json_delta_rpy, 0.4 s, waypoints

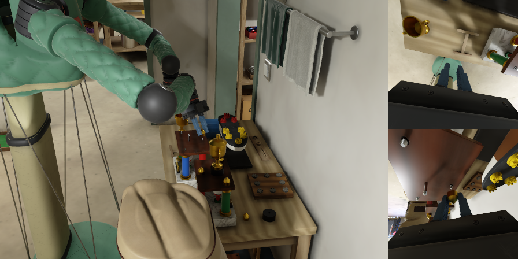R 645 -173 211, 33 -46 -83, 81 58 0, 23. L 517 67 213, 0 0 -100, 9 -100 0, 18. Base. Camera 549 -1619 980, 4 88 -46, 100 -4 0

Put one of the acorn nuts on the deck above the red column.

{"right": {"position": {"x": -0.1, "y": -1.3, "z": -1.8}, "rotation": {"roll": 0.1, "pitch": 0.0, "yaw": 0.1}, "grip": 0.00}, "left": {"position": {"x": -0.1, "y": -0.4, "z": -0.1}}}
